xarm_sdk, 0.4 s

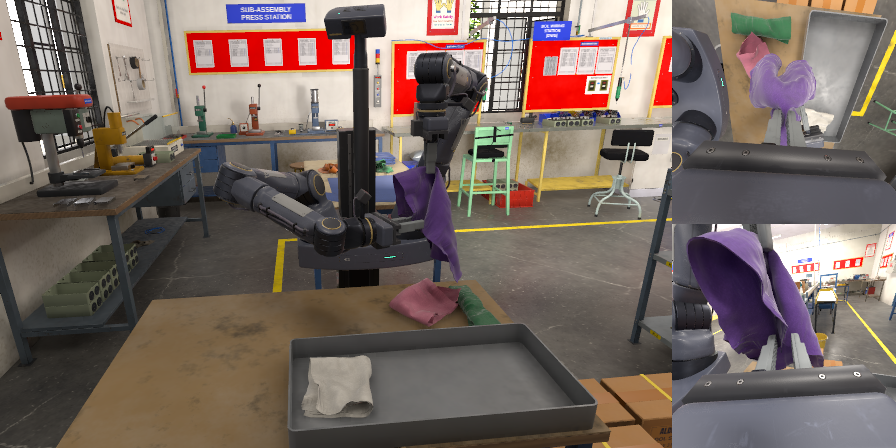R 466 57 332, -31 95 0, 95 31 0, 20. L 433 96 458, 0 0 -100, 100 0 0, 8. Base. Camera 1437 -218 665, -95 8 -32, 9 100 -3
right.set_servo_cartesian([466.3, 56.7, 332.2, -115.6, -89.7, 43.6])
right.set_gripper_position(155)
left.set_servo_cartesian([432.5, 96.2, 458.2, -179.8, -0.3, 89.8])
left.set_gripper_position(59)
base.move(0.0, 0.0, 0.0)

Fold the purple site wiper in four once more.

right.set_servo_cartesian([466.0, 57.3, 331.7, -113.3, -89.7, 41.2])
right.set_gripper_position(116)
left.set_servo_cartesian([432.6, 96.1, 458.3, -179.8, -0.3, 89.8])
left.set_gripper_position(38)
